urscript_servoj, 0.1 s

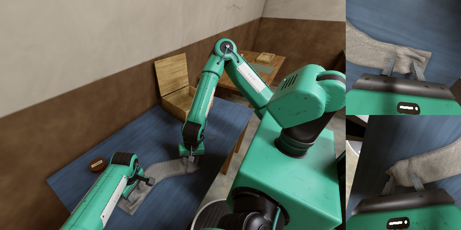R joints 128 6 -121 125 -67 50 -29, 358 14 820, -1 0 -100, 77 64 -1, 47. L joints 119 58 -124 125 -82 74 -112, 466 277 817, 0 -1 -100, -12 99 -1, 47. Torso joints 465. Base. Camera 139 441 1473, 48 -64 -61, -81 -59 -1
servoj([2.2355, 0.0997, -2.1186, 2.1898, -1.1678, 0.8654, -0.5124]) # right
rq_move(147) # right
servoj([2.0761, 1.0154, -2.1668, 2.1747, -1.4367, 1.2887, -1.9556]) # left
rq_move(147) # left
set_torso([0.465])
set_base([0.000, 0.000, 0.0000])

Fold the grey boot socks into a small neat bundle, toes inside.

servoj([2.2362, 0.1028, -2.1059, 2.1752, -1.1497, 0.8831, -0.5281]) # right
servoj([2.0743, 1.0163, -2.1682, 2.1743, -1.4380, 1.2873, -1.9563]) # left
set_base([0.000, 0.000, 0.0001])
